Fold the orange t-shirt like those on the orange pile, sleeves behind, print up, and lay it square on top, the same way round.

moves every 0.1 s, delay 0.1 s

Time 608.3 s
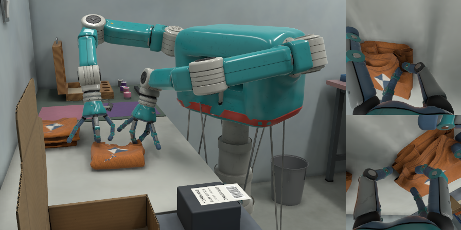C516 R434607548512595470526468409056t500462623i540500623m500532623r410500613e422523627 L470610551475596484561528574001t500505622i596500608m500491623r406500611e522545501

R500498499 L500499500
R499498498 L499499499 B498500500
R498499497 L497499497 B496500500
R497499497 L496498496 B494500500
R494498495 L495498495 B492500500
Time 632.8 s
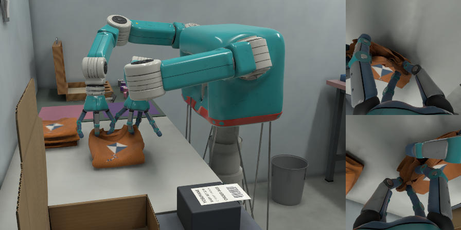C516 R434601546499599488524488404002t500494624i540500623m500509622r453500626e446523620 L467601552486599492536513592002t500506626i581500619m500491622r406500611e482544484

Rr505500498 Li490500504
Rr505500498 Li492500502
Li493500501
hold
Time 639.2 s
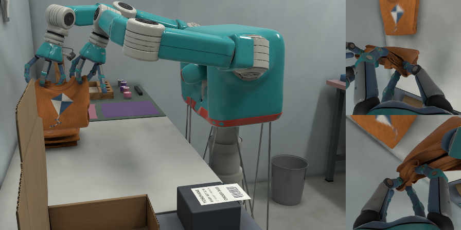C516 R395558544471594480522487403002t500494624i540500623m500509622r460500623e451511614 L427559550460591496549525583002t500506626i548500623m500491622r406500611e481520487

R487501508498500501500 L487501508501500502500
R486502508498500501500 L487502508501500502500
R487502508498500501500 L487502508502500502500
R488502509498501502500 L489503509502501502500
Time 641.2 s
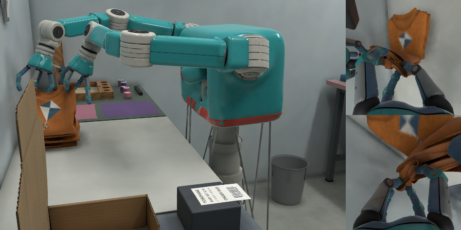C516 R379569564470591472522478405002t500494624i540500623m500509622r460500623e443517633 L412570570452588504548523585002t500506626i548500623m500491622r406500611e476527506

R499499509 L500499509500501500500
R500499506 L500499505
hold
hold
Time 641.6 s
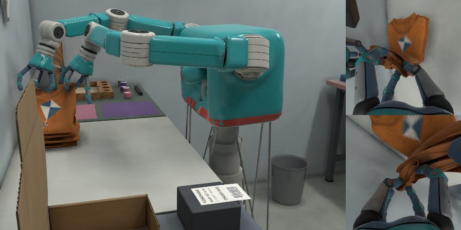C516 R379570568471591471522477405002t500494624i540500623m500509622r460500623e443517637 L411570573452588504549523584002t500506626i548500623m500491622r406500611e475527509

hold
hold
hold
hold
R501497500
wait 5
R500500503499500499500 L501499503
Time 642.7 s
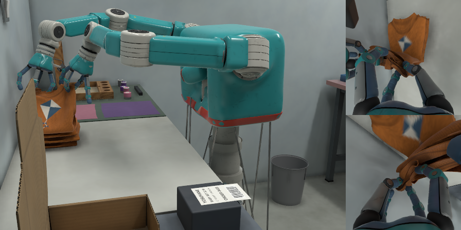C516 R379569568471591471522477405002t500494624i540500623m500509622r460500623e443517637 L411570573452588504549523584002t500506626i548500623m500491622r406500611e475527509

R499501506 L500501506501500501500
R498502508498500499500 L499502508
R498502508 L499502508501500501500
R498502509499500499500 L499502509
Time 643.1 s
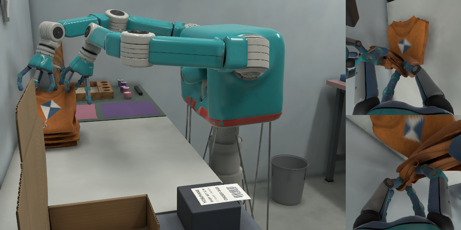C516 R378570569472591470522475406002t500494624i540500623m500509622r460500623e442518639 L411571575452588505549522585002t500506626i548500623m500491622r406500611e475528511

R498503509498500499500 L499503509501501501500
R498504510498500499500 L498504510501501502500
R498505511498500499500 L498505510501500502500
R498506511498500499500e499502509 L498506511502500501500
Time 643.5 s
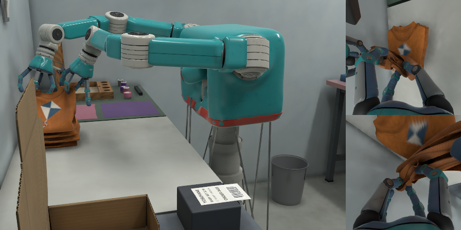C516 R377573574474591467521472406002t500494624i540500623m500509622r460500623e442520643 L410574579450586507549522585002t500506626i548500623m500491622r406500611e475529514

R498506511498500499500 L498506511502500501500
R498506511497499499500 L499507511
R498507511497499499500 L498507510501501502500
R497509512497500498500 L498508511502501503500
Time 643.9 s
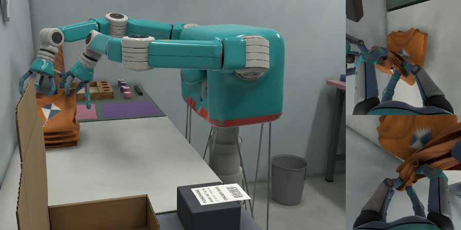C516 R376576579475590463521468408002t500494624i540500623m500509622r460500623e441521647 L408577584449586508549521585002t500506626i548500623m500491622r406500611e475532518

R498509511497500498500 L499509510503500503500
R498510511497500498500 L499511511503501503500
R498511511497499498500 L499512511502501503500
R498512510497499498500 L499512509502501503500
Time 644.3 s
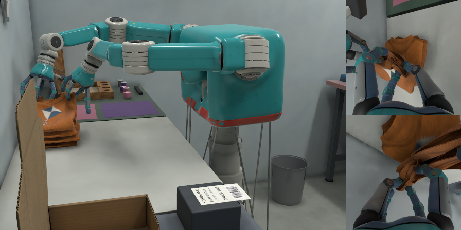C516 R375581584478589459521464409002t500494624i540500623m500509622r460500623e441525652 L407582589446583512549519585002t500506626i548500623m500491622r406500611e475535520

R498511509497500498500 L499511509503501503500
R498511508497500498500 L499511508503500502500
R498511508497500498500 L499511507502500502500
R499510507498500499500 L499511506501501502500
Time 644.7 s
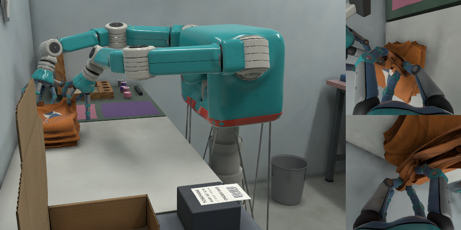C516 R373587587482588455520459411002t500494624i540500623m500509622r460500623e441531654 L406588592443581516548518586002t500506626i548500623m500491622r406500611e475539523

R499510506498499499500 L500511506501501502500
R500510505498499499500 L501510505
R500510504498500499500 L500509504501500501500
R500508503498500499500 L500508503501500501500
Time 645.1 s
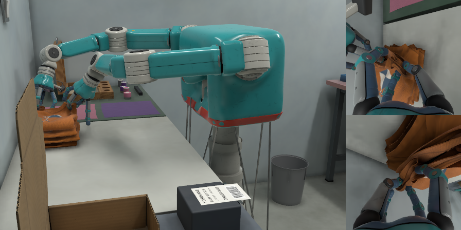C516 R373592590484586453520456413002t500494624i540500623m500509622r460500623e441535656 L406593595441579517549518586002t500506626i548500623m500491622r406500611e476542525

R500508503 L501508503501500501500
R500506502499500499500 L501507502501500501500
R500505502499500499500 L500505502
R501503501 L500502501
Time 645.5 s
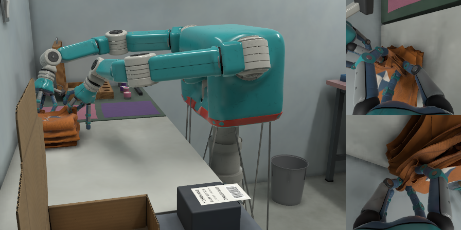C516 R372596591485586451519454414002t500494624i540500623m500509622r460500623e441538656 L405597596440578519549517586002t500506626i548500623m500491622r406500611e476545526

hold
hold
hold
Rt500492498m500508501
Rt500491499
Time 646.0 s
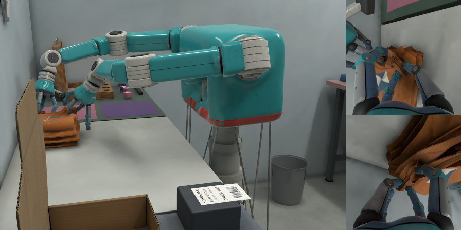C516 R373597591485586451519453414002t500494624i540500623m500509622r460500623e441539656 L405598596440578519549517586002t500506626i548500623m500491622r406500611e477546526

Rt500491499
Rt500487500
Rt500486500
Rt500485500
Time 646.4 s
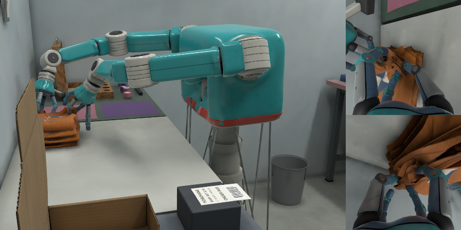C516 R373597591485586451519453414022t500481623i540500623m500516623r460500623e441539656 L405598596440578519549517586002t500506626i548500623m500491622r406500611e477546526

hold
hold
hold
hold
R500498502
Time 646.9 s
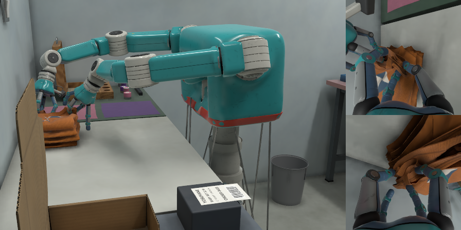C516 R373597591485586451519453414035t500469623i540500623m500517623r460500623e441539656 L405598596440578519549517586002t500506626i548500623m500491622r406500611e477546526

R500498504
R499498505
R499498505
R499497505
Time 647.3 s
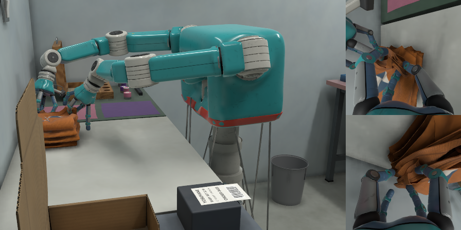C516 R372597593485586451519453414035t500468623i540500623m500517623r460500623e441539656 L405598596440578519549517586002t500506626i548500623m500491622r406500611e477546526

R499497507
R499496508e500496504
R499496508e500495503
R498495508 Le501504499
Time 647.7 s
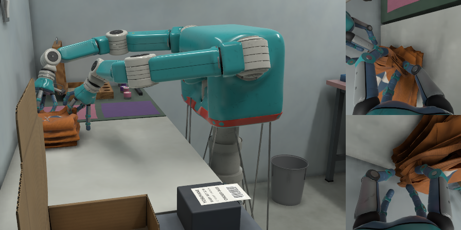C516 R371596596485586451519453414035t500468623i540500623m500517623r460500623e441538658 L405598596440578519549517586002t500506626i548500623m500491622r406500611e477546526

R499496509
R499495510
R498494510
R498493509
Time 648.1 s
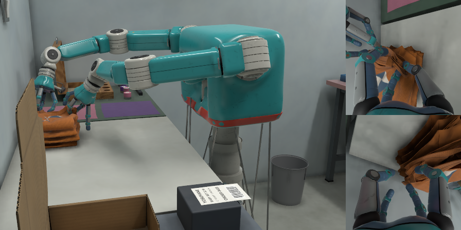C516 R370594600485586450519453414035t500468623i540500623m500517623r460500623e441537660 L405598596440578519549517586002t500506626i548500623m500491622r406500611e477547526

R499493508
R499492508
R500491507
R500490507
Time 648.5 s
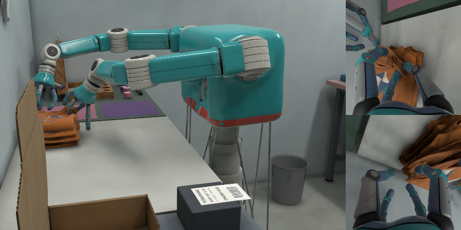C516 R370592603485586450519453414035t500468623i540500623m500517623r460500623e441537662 L405598596440578519549517586002t500506626i548500623m500491622r406500611e477547526

R500490506
R500491504
R501492503
R501495503
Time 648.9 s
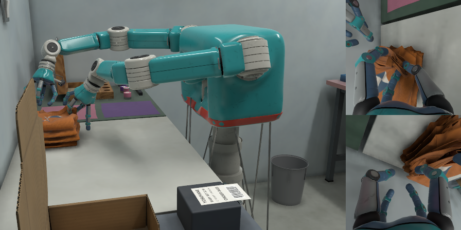C516 R369588605485586450519453414035t500468623i540500623m500517623r460500623e442535663 L405598596440578519549517586002t500506626i548500623m500491622r406500611e477547526

hold
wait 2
Lt500509500m500495501
hold
Lt500509499
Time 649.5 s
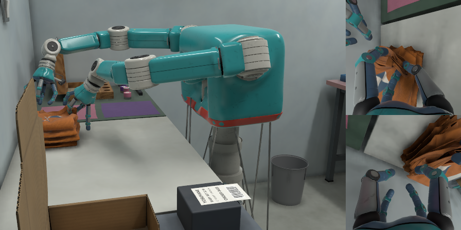C516 R369588606485586450519453414035t500468623i540500623m500517623r460500623e442534664 L405598596440578519549517586003t500507626i548500623m500491622r406500611e477547526

Lt500510499
R501498500 Lt500510498
Lt500510498
Lt500513499
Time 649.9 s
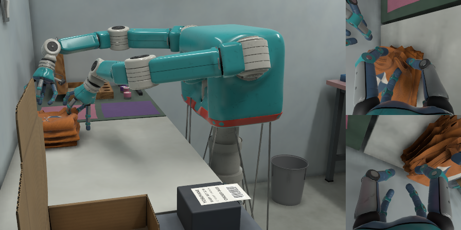C516 R369588606485586450519453414035t500468623i540500623m500517623r460500623e442534664 L405598596440578519549517586020t500520625i548500623m500487623r406500611e477547526

Lt500514499
hold
hold
hold
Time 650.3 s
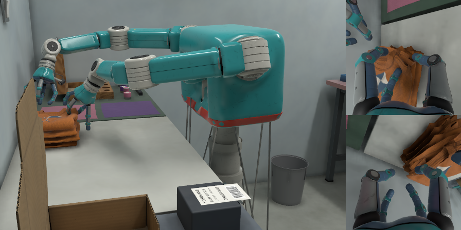C516 R369588606485586450519453414035t500468623i540500623m500517623r460500623e442534664 L405598596440578519549517586035t500535623i548500623m500486623r406500611e477547526

hold
L501498501
L502498502
L502497504
L502496504
L502496504
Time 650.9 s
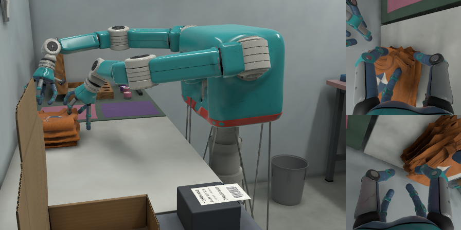C516 R369588606485586450519453414035t500468623i540500623m500517623r460500623e442534664 L406597597440578519549517586037t500537623i548500623m500486623r406500611e477546527

L503495504
L504494505
L504493505
L504492505
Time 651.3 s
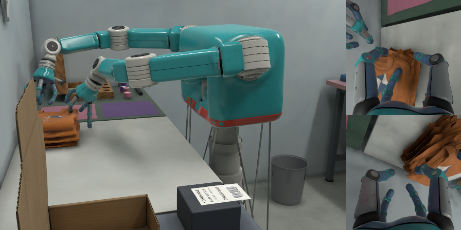C516 R369588606485586450519453414035t500468623i540500623m500517623r460500623e442534664 L407596599440578519549517586037t500537623i548500623m500486623r406500611e477546528

L505491505
L506490505
L505488504
L505486502
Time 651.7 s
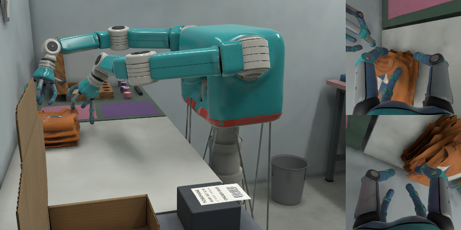C516 R369588606485586450519453414035t500468623i540500623m500517623r460500623e442534664 L408593601440578519549517586037t500537623i548500623m500486623r406500611e477544528

L505485501
L505485500
L505484499
L504483498
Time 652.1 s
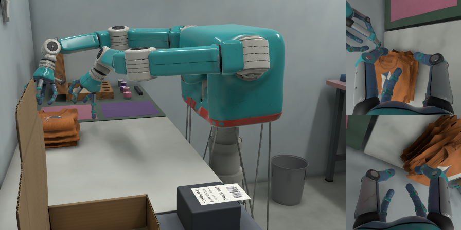C516 R369588606485586450519453414035t500468623i540500623m500517623r460500623e442534664 L410587601440578519549517586037t500537623i548500623m500486623r406500611e476540527

L504484497
L504485498
L504487498
L503492498
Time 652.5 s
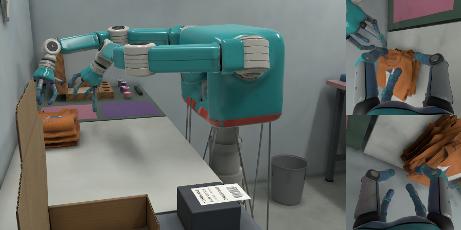C516 R369588606485586450519453414035t500468623i540500623m500517623r460500623e442534664 L412581600440578519549517586037t500537623i548500623m500486623r406500611e476537525

hold
hold
R502491502 L504495497t500493500i521500499m500488500r497500497
R504484504 L509491494t500501500i542500490m500476500
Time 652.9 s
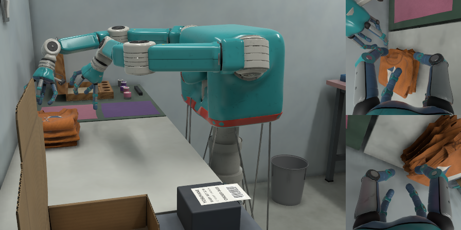C516 R369588606485586450519453414035t500468623i540500623m500517623r460500623e442534664 L412579600440578518549517586037t500537623i548500623m500486623r406500611e475536524

R506480505 L512488491t500511500i539500489m500469500
R508479506 L513488489t500522500i526500488m500467500r498500498
R509479507 L513487488t500526500i513500491m500469499
R511479508 L515487487t500528500m500470499
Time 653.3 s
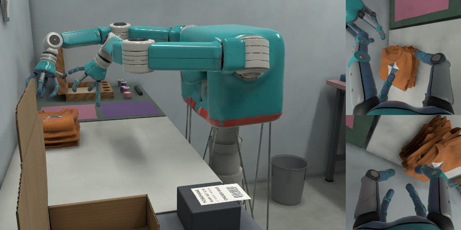C516 R371580608485586450519453414035t500468623i540500623m500517623r460500623e443530669 L417575596440578519549517586073t500545623i588500615m500459624r406500611e475534518

R515479509501501500500e508482518 L517487486t500517500i505500496m500478499
R517482510501502500500e509482520 L517487486t500508500r498500498
R512489507 L511491491t500503500
L504496498500500500500t500503500
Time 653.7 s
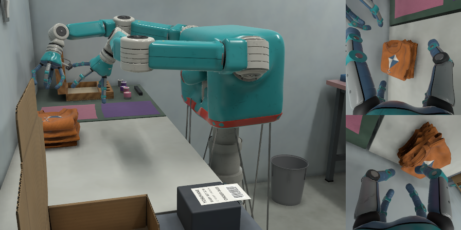C516 R377573612484586452518454413035t500468623i540500623m500517623r460500623e446524677 L423570589440578519549517586126t500570623i595500609m500428623r407500611e475531510

Lr498500498
hold
R503497501500501500500t500502500i523500501m500513500r477500501 L503498499r498500498
R512491507500502500500t500494500i552500489m500521500r448500489 L510494492r498500498
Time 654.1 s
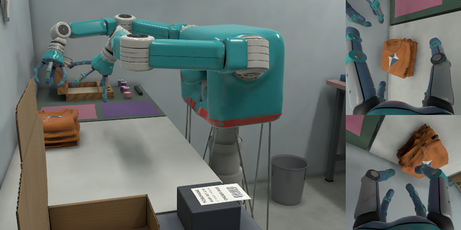C516 R378572612484586452518454413035t500468623i540500623m500517623r460500623e447523678 L424569589440578519549517586126t500573623i596500609m500427623r408500612e475530509

R522485513501503500500t500485500i547500489m500528500r453500489 L516491485499501500500t500499500r498500498
R528483515501504500500t500477500i531500488m500529500 L521489482498502500500
R529485516501504500500t500474500i514500492m500529500r487500492 L522489481497502500500
R529488517501504500500t500473500m500529500r493500495 L521490481496502499500
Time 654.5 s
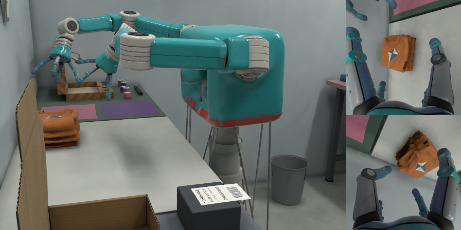C516 R386567617482587453514455412073t500456623i587500615m500542623r413500615e452519686 L430566583440578518550518585126t500573623i596500609m500427623r410500614e476528503

R529489516501504500500t500480500i506500496m500522500r494500495e520486523 L521490481496502499500r496500497
R529490514501504499500t500488499i503500497m500513499r496500496 L522490481497502500500
R529491513501504499500 L522491480497502499500e506497482
R528492512501504500500t500499500i502500498 L520493481496502499500r497500497
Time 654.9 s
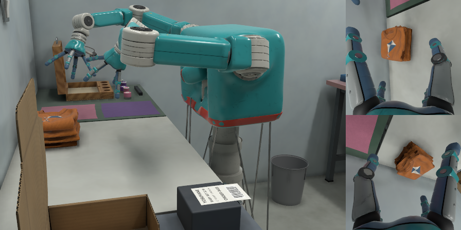C516 R398563623479587456508456410126t500428623i594500610m500572623r406500610e461513697 L439563574441579516553523582126t500572623i596500609m500427623r408500613e478524494

R527493512501504500500i502500498r499500500 L519494482497502499500r497500497
R527494510501503500500i502500498r499500500 L519494483497501500500r497500497
R526495508501503500500 L518496483497501500500
R523495508500503499500 L516496485498501499500
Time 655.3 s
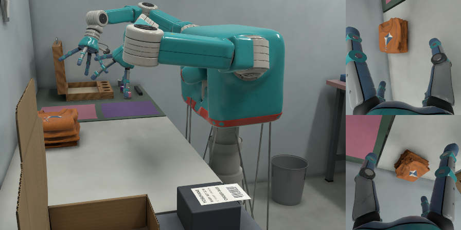C516 R410560628476588458502458409126t500427623i593500611m500573623r403500608e470511705 L447560566442580514555526579126t500572623i596500609m500427623r407500612e481523486

R521496507500503499500i502500498 L515497486498501499500
R519498506501503500500 L513498488498501500500
R516498505i504500496 L511498490498501500500
R510498503500501500500 L507498494
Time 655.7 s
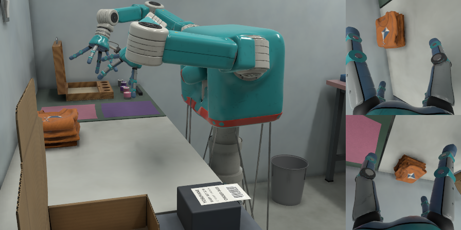C516 R419559631474588460498458409126t500427623i592500613m500573623r403500608e476510710 L454560560443581512557528577126t500572623i596500609m500427623r407500611e483521481

hold
hold
hold
hold
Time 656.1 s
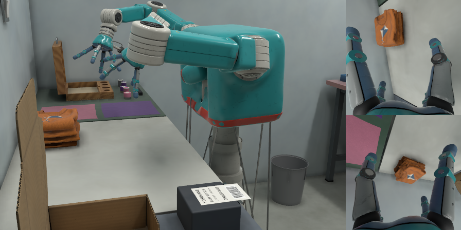C516 R421559632474588460497458409126t500427623i592500612m500573623r404500608e478509711 L455559558443581512557529577126t500572623i596500609m500427623r407500611e484521480

hold
hold
hold
hold
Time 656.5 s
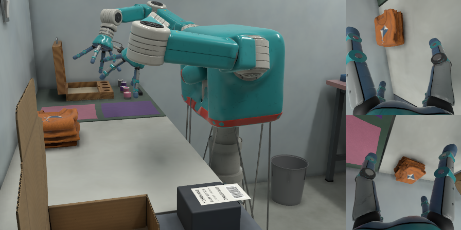C516 R421559632474588460497458409126t500427623i592500612m500573623r404500608e478509711 L455559558443581512557529577126t500572623i596500609m500427623r407500611e484521480

hold
hold
hold
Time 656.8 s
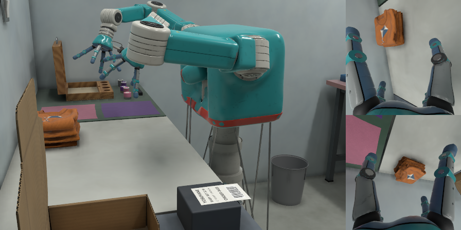C516 R421559632474588460497458409126t500427623i592500612m500573623r404500608e478509711 L455559558443581512557529577126t500572623i596500609m500427623r407500611e484521480

hold
hold
hold
hold
hold
Lr497500497
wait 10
Ri502500498
hold
Ri504500496
done
